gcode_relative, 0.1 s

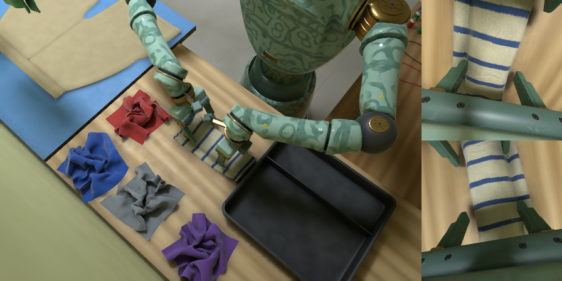R 526 8 37, 0 52 -86, 100 -1 -1, 83. L 525 118 32, -1 -8 -100, -100 1 1, 80. Base. Camera 856 304 933, -32 -26 -91, -65 76 1

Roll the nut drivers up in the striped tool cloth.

T1 G91 G1 X0.8 Y0.1 Z-1.3
T2 G91 G1 X-0.2 Y0.0 Z-2.3
